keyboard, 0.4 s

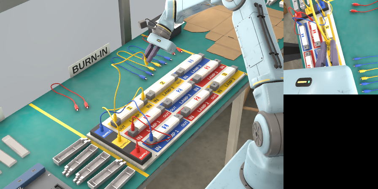R -13 769 1217, -54 65 -54, -70 1 72, 10. Base. Camera 1750, -2 61 79, 100 4 0

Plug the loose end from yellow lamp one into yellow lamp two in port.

> d26 f75 w13 k8 e3 j8 x10
